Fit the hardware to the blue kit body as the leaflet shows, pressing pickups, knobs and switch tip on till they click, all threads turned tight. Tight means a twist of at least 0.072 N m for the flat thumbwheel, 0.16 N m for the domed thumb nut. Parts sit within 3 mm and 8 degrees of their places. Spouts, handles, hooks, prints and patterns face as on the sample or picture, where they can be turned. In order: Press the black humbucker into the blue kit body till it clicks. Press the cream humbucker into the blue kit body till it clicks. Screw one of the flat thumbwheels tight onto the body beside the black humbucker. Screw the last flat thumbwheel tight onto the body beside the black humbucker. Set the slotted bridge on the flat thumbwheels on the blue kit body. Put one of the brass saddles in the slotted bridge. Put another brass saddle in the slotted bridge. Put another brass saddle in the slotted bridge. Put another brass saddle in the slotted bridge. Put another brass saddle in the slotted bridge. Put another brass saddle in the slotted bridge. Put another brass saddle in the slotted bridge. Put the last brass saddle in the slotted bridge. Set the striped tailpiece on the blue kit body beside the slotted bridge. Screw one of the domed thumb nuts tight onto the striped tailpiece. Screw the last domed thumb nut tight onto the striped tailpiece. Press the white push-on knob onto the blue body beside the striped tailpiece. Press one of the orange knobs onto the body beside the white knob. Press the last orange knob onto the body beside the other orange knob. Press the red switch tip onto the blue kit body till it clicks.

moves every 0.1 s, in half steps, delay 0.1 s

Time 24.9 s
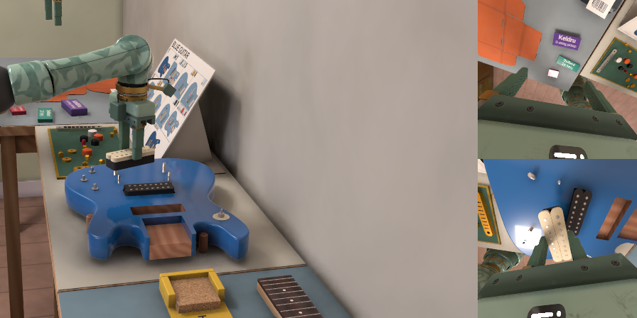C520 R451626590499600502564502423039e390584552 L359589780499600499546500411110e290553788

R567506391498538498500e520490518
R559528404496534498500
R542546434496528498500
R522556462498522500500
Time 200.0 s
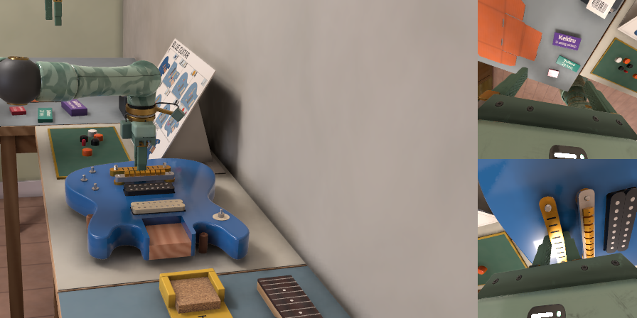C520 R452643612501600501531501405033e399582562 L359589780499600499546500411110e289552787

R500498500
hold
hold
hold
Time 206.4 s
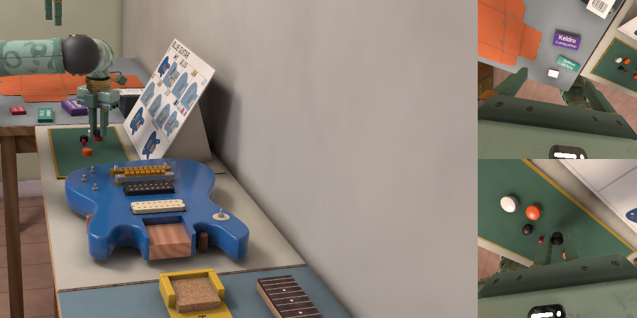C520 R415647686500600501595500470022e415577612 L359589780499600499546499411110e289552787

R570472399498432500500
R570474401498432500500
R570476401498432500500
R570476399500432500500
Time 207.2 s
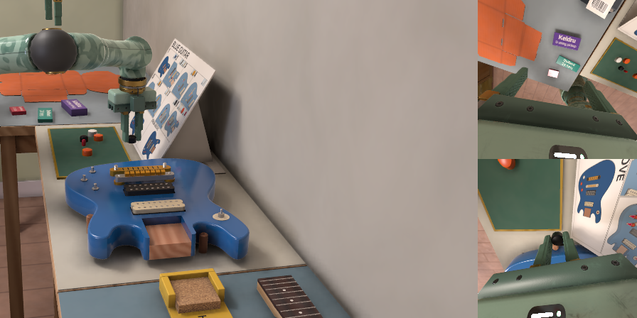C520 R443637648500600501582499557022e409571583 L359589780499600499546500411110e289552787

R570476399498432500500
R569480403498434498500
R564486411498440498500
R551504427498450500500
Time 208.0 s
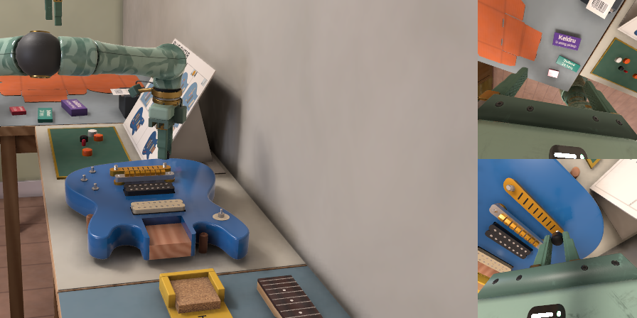C520 R466635616500600500519500598022e406571575 L359589780499600499546500411110e289552787

R498502500500500500500
hold
hold
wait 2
R500498502
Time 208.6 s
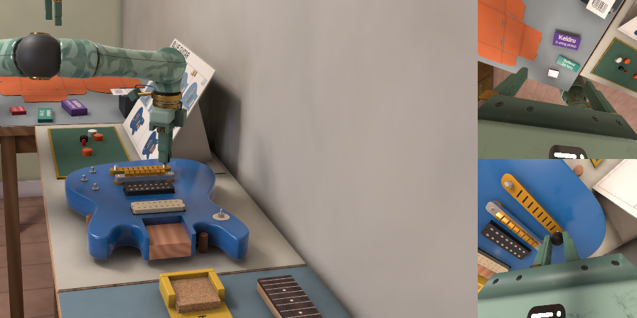C520 R466636616501600500518500598022e406572575 L359589780499600499546500411110e289552787

hold
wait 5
R498500500
R498504500
R498506500
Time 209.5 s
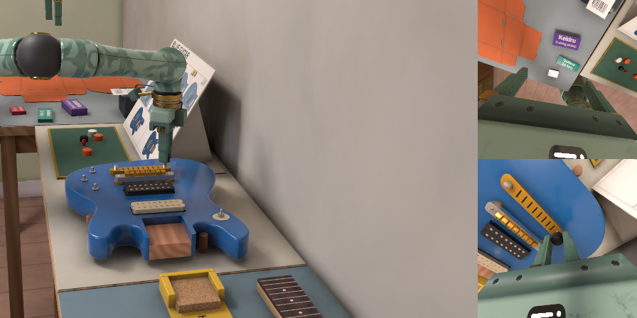C520 R466636616501600500518500598022e406572575 L359589780499600499546500411110e289552787

R498506500
R498506500
R498506500
R500504500
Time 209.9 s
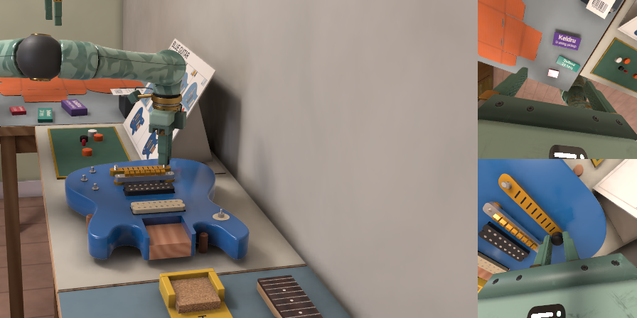C520 R466638616501600500518500598022e406573575 L359589780499600499546500411110e289552787

hold
hold
hold
R498498498500522500500
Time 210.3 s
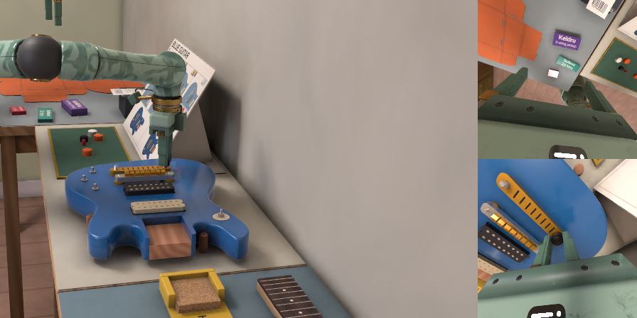C520 R466638616501600500518500598022e406573575 L359589780499600499546500411110e289552787

R498498498500550500500
R498500500500584500500e502498502
R498500500500606500500
R500498500500618500500
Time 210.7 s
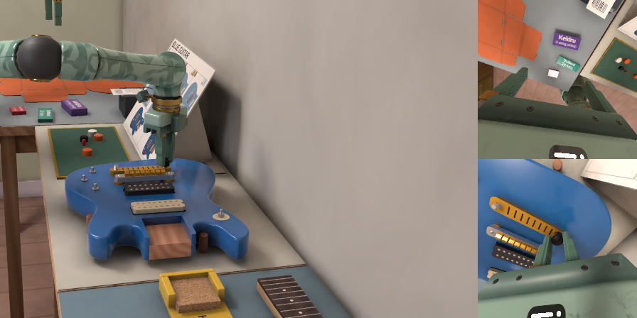C520 R466639616500600500565500576022e406573575 L359589780499600499546500411110e289552787

R498498500500620500500
R498498500500622500500
R498498500500622500500
R498498500500622500500
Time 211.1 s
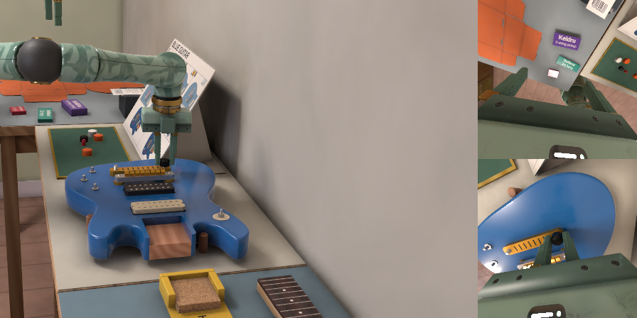C520 R466639616500600500600500510022e406574575 L359589780499600499546500411110e289552787

R500498500500622500500
R500498502500622500500e498498500
R500498502500616500500
R498496500500590500500
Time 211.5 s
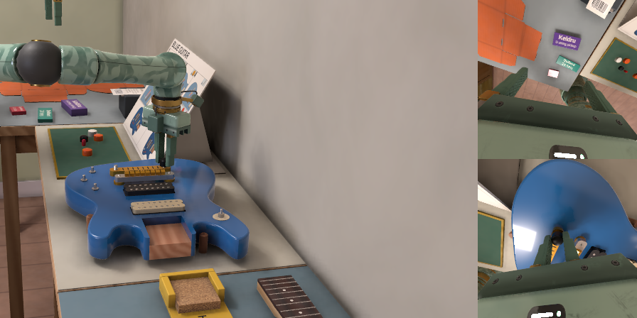C520 R466639616500600501572500430022e406575574 L359589780499600499546500411110e289552787

R498496500500560500500
R498496500500544500500
R500496500500540500500
R500496502500540500500
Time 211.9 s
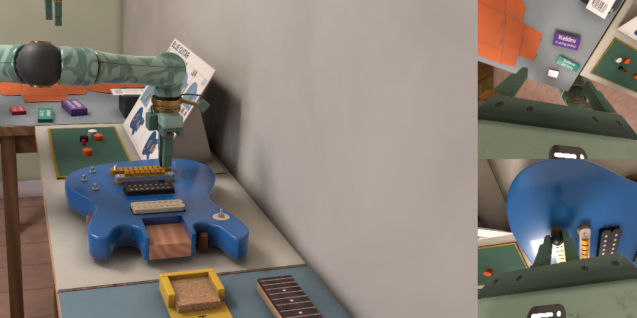C520 R466639616500600501532501405022e406576574 L359589780499600499546500411110e289552787

R500496502500546500500
R500496500500572500500
R500496500500602500500
R500496500500618500500
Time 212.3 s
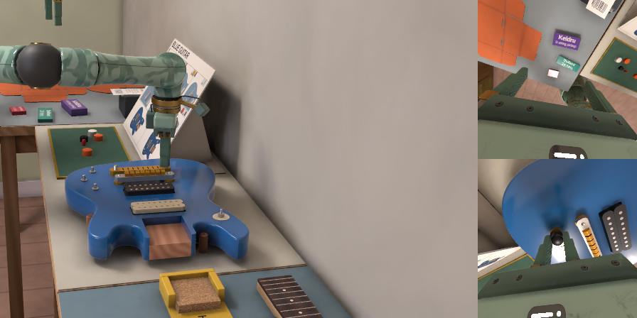C520 R466639616500600501492501400022e406576574 L359589780499600499546500411110e289552787

R500496500500622500500
R500496500500622500500
R500496500500622500500
R500496500498622500500
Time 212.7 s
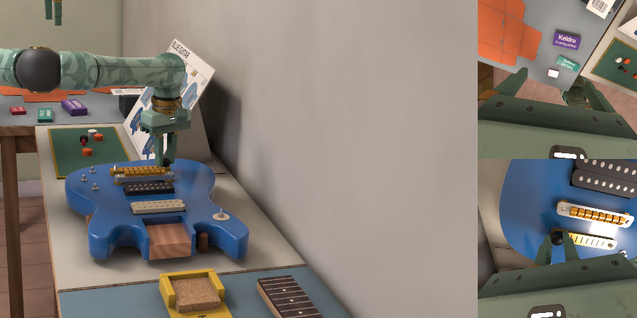C520 R466639616501600501419501442022e406578573 L359589780499600499546500411110e289552787

R500496500500622500500e502498502
R500496500500620500500
R500496500500620500500
R500496500500622500500
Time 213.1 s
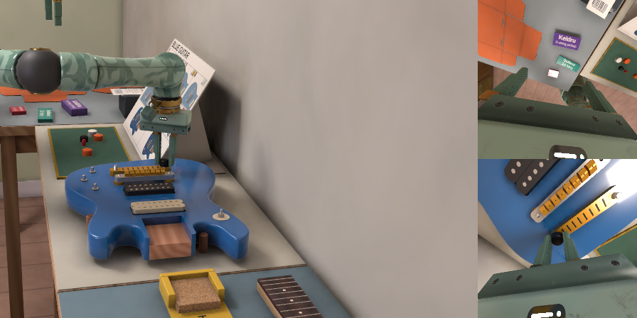C520 R466639616501600500403501524022e406579573 L359589780499600499546500411110e289552787

R500496500500618500500
R500496500500596500500
R500496500500568500510
R500496500500540500507
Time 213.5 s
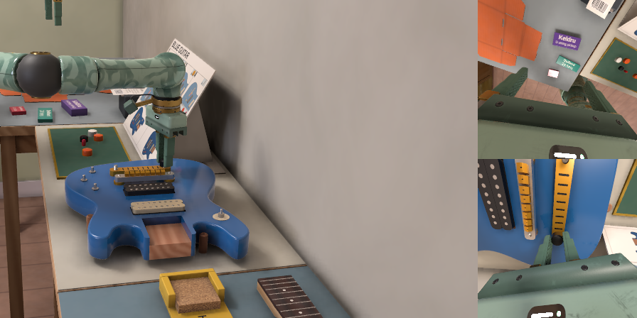C520 R466639616500600500445500584022e406581573 L359589780499600499546500411110e289552787

hold
R500500500500484500500
R500498500500452500500
R500498500500416500500
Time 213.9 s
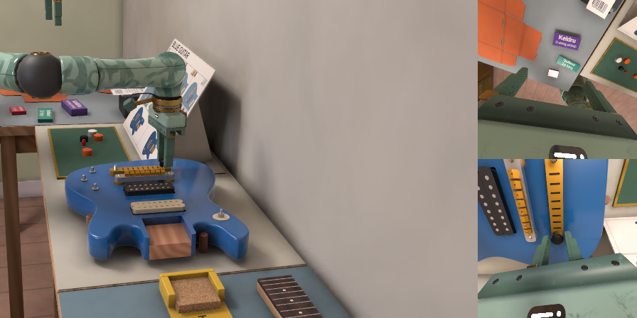C520 R466639616500600500443500582029e406581574 L359589780499600499546500411110e289552787

R498498500500390500500
R498498500500378500500
R498498500500376500500e498486500
R498500500500374500500
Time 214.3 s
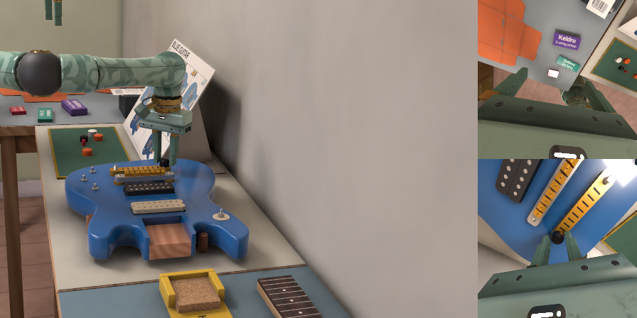C520 R466638617501600500403501525029e406580573 L359589780499600499546500411110e289552787

R498498502500374500500
R498500500500374500500
R500498500500376500500
R498498498500376500500
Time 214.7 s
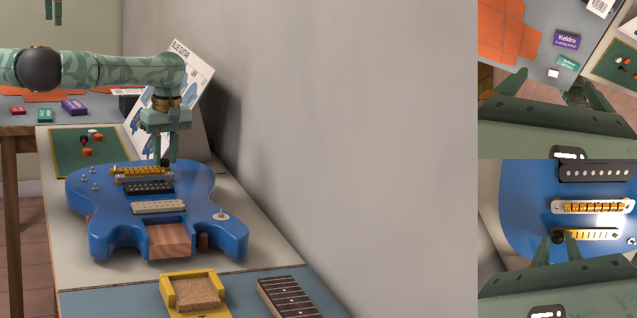C520 R466639617501600501420501439029e406578574 L359589780499600499546500411110e289552787

R498498500500374500500
R498500500500374500500
R500500500500374500500
R500498498500376500500e500490502
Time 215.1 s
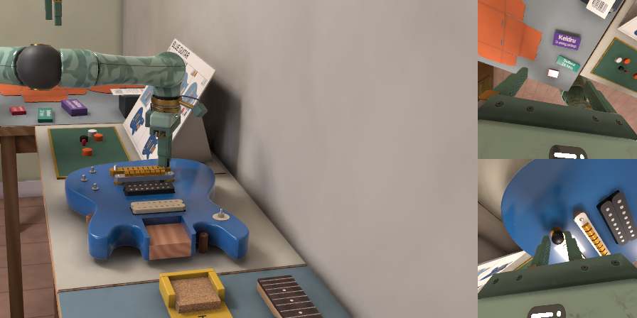C520 R466639617500600500509500400029e406577574 L359589780499600499546500411110e289552787

R498498498500376500500
R498498500502374500500
R498498500500374500500
R500500498500376500500
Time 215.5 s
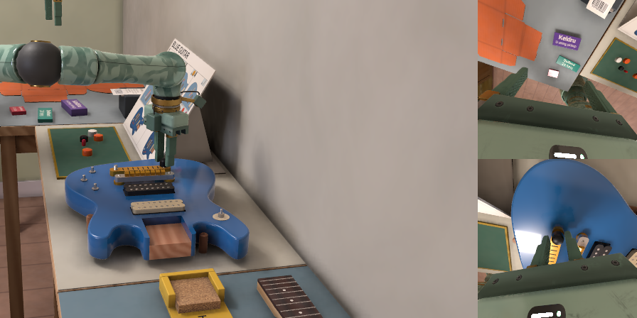C520 R466638616500600501583500444029e406575574 L359589780499600499546500411110e289552787

R500500498500376500500
R500498500500374500500e500486504
R498498500500374500500
R498498500500374500500
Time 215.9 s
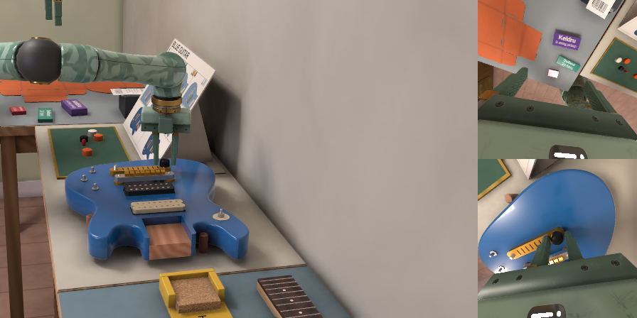C520 R466638616501600500595499530029e406573575 L359589780499600499546500411110e289552787

R500500500500374500500
R500500500500376500500
R500498500500380500500
R498498500500402500500
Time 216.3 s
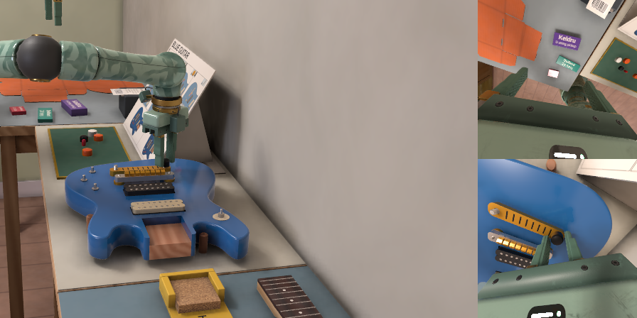C520 R466639616501600500547499588029e406573575 L359589780499600499546500411110e289552787

R500498498498432500488
R500498498498462500500
R500498500500482500500
R500498500500492500500
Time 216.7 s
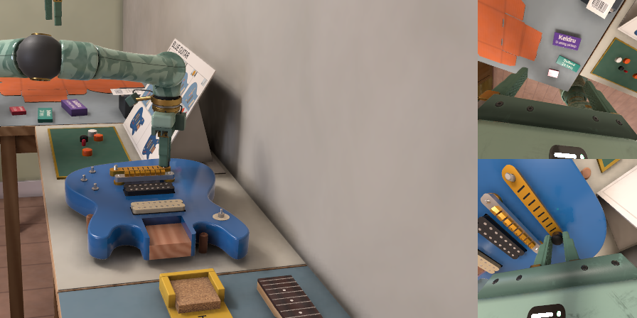C520 R466639616501600500505500600022e406572575 L359589780499600499546500411110e289552787

R500498500500498500494
hold
hold
R500498500500524500500
R500498500500552500500
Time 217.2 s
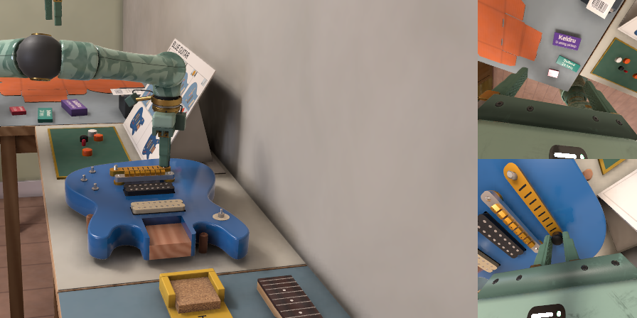C520 R466639616501600500503500600022e406572575 L359589780499600499546500411110e289552787

R500498500500584500500
R500498498500608500500
R500498498500622500500e500500500
R498498500500626500500
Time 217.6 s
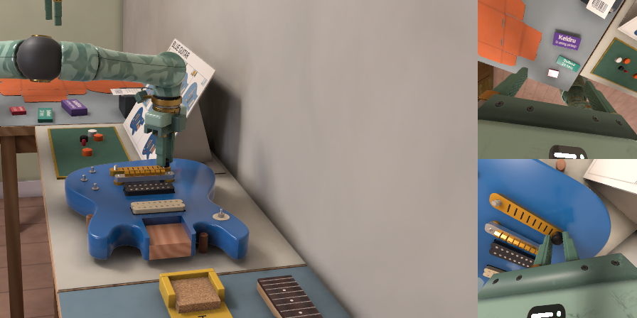C520 R466639616500600500554500584022e406573575 L359589780499600499546500411110e289552787

R498498500500628500500
R498498500500626500500
R498498500500626500500
R498498500500626500500
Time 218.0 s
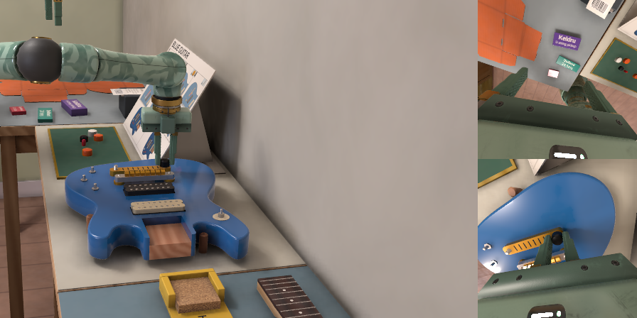C520 R466639616500600500599500510022e406574575 L359589780499600499546500411110e289552787

R498498500500626500500
R498498500500626500500
R498498500500626500500e500500500
R498498500500624500500
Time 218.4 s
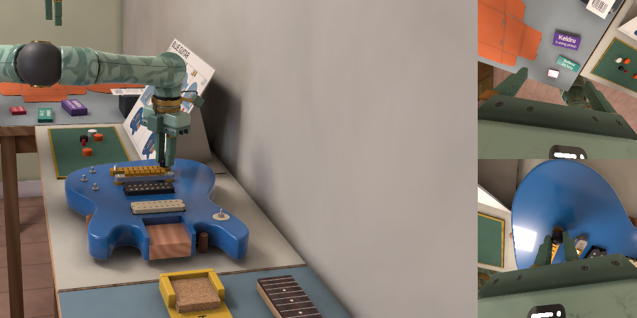C520 R466639616500600501570500429022e406576574 L359589780499600499546500411110e289552787

R498498500500624500500
R498498502500626500500
R498498502500626500500
R498498502500626500500
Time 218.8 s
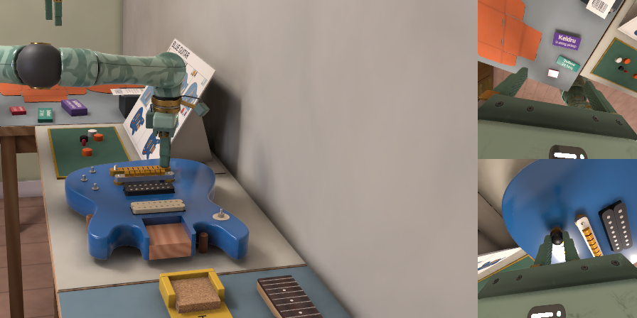C520 R466639616501600501488501401022e406577574 L359589780499600499546500411110e289552787

R500498502500624500500
R500498502500624500500
R500498502500626500500e500502500
R500498500500626500500
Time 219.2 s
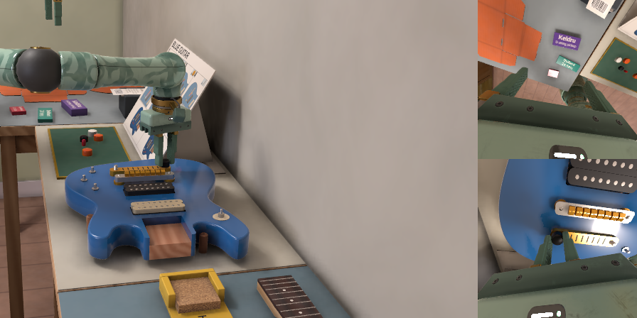C520 R466639616501600501410501457022e406579574 L359589780499600499546500411110e289552787

R500498500500624500500
R500498500500624498500
R500498500500626498500
R500498500500622500500
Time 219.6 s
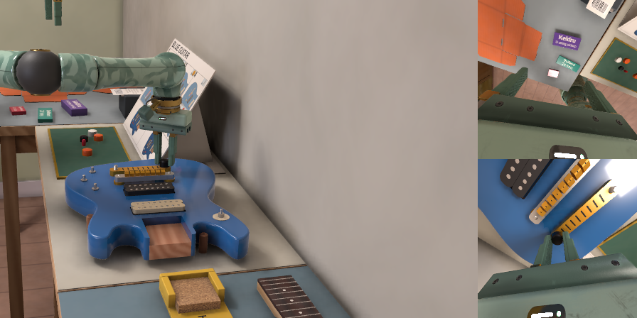C520 R466639616501600500406501533022e406580573 L359589780499600499546500411110e289552787

R500498500500598500500
R500498500500568500510
R500498500500538498507
hold
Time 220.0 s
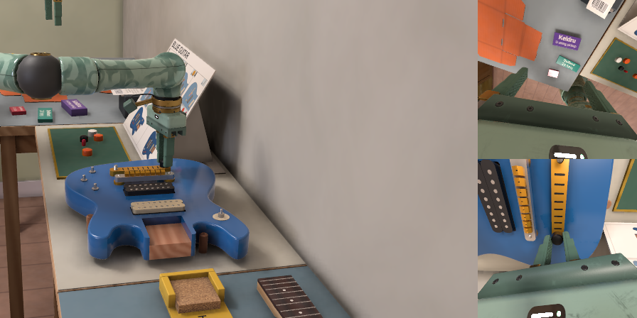C520 R466639616500600500453500588032e406582573 L359589780499600499546500411110e289552787

R500498500500484500500
R500498500500454500500e504492504
R500500500500418500500
R498500500500390500500
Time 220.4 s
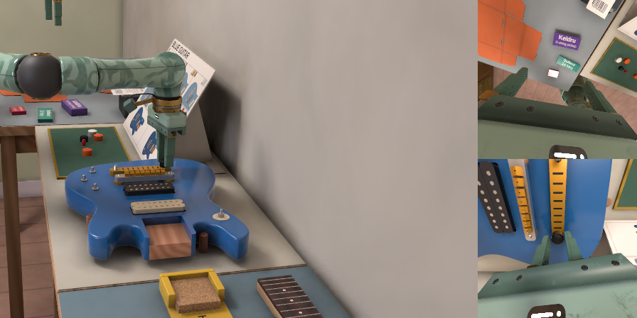C520 R466639616501600500443500582029e406581573 L359589780499600499546500411110e289552787

R498498500500378500500
R498498500500374500500
R498500500500374500500
R498500502500374500500e502486504
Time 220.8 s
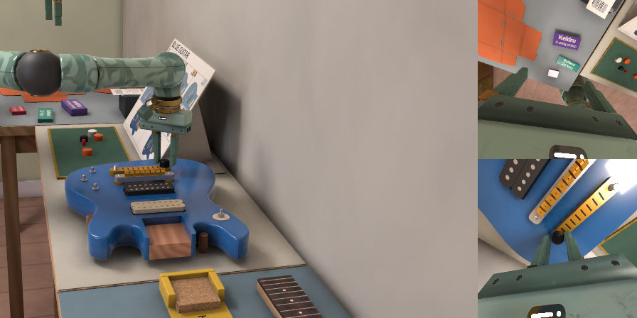C520 R466639616501600501401501514029e406580573 L359589780499600499546500411110e289552787

R498498502500376500500
R498498500500376500500
R498500498500374500500
R500498498500374500500
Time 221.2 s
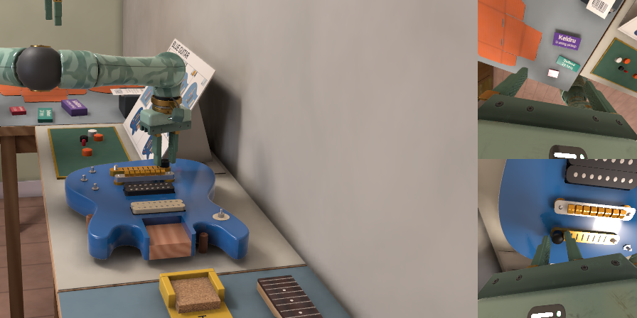C520 R466639617501600501427501432029e406578574 L359589780499600499546500411110e289552787

R500498500500374498500
R498498500500376498500
R498500498500376500500
R498498498500376500500
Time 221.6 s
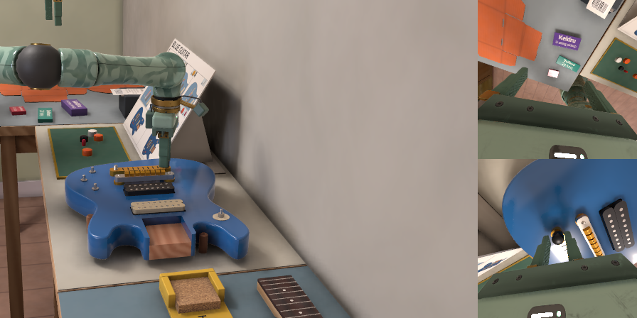C520 R466639617501600501519501402029e406576574 L359589780499600499546500411110e289552787

R500498500500374500500e500488504
R498498500500374500500
R498498500500374500500
R500500498500374500500
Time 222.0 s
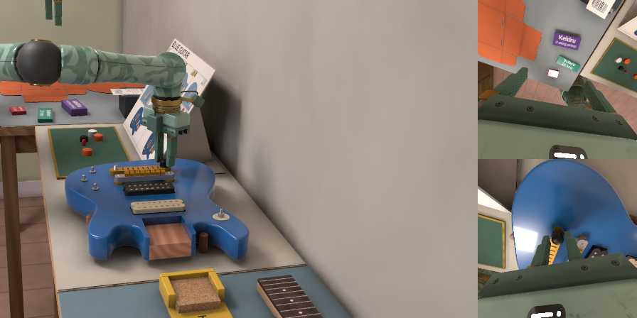C520 R466639617500600501583500444029e406575574 L359589780499600499546500411110e289552787

R500500498500376500500
R500498500500376500500
R500498500500374500500
R500500500500374500500
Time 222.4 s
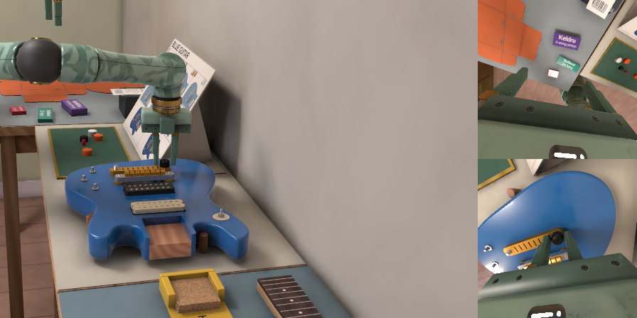C520 R466639616500600500596500530029e406574575 L359589780499600499546500411110e289552787

R500500498500374500500
R500498500500380500500e500486504
R498498500500404500500
R498498500500432500489
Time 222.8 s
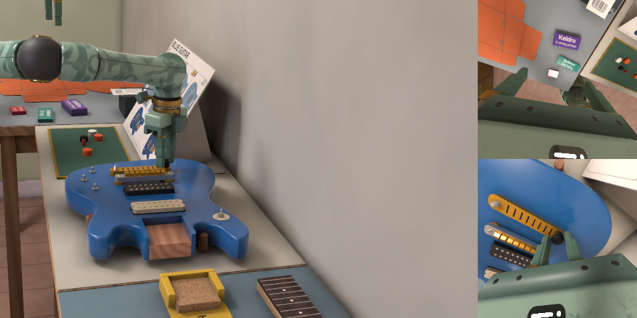C520 R466639616501600500537500593029e406573575 L359589780499600499546500411110e289552787

R498498500500460500500
R500500500500480500500
hold
R500500500500500500495
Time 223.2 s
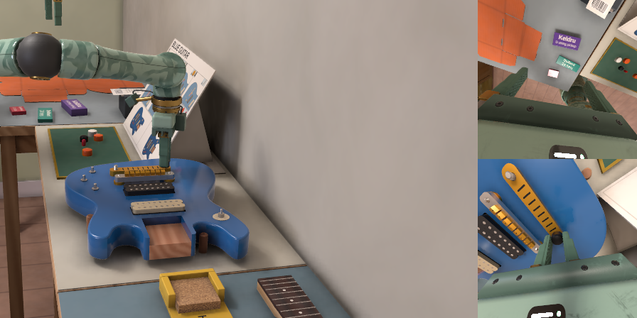C520 R466639616501600500503500600022e406572575 L359589780499600499546500411110e289552787

hold
R500500500500500500500
hold
hold
R500500500500524500500
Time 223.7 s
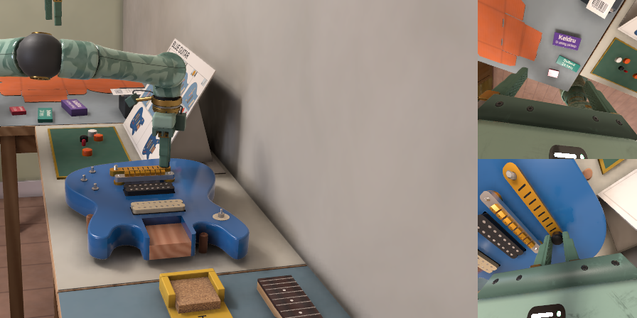C520 R466639616501600500503500600022e406572575 L359589780499600499546500411110e289552787

R498498500500550500500
R498498500500584500500
R498498500500610500500
R498498500500622500500
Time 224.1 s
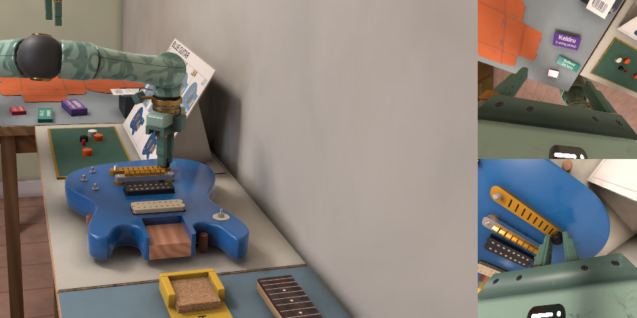C520 R466639616501600500545500589022e406572575 L359589780499600499546500411110e289552787

R498498500500624500500
R498498500500626500500
R498498500500626500500
R498498500500624500500
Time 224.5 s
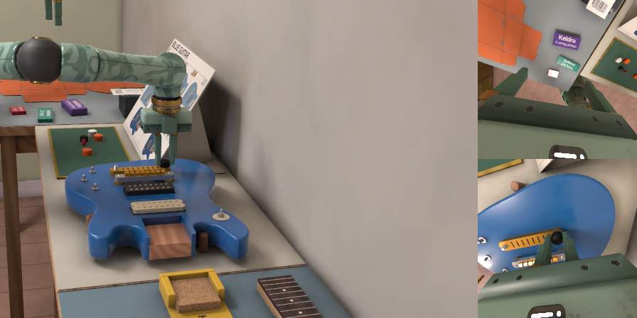C520 R466639616500600500598499521022e406574575 L359589780499600499546500411110e289552787

R498498500500624500500
R498498500500626500500e500500500
R498498502500626500500
R498498502500626500500
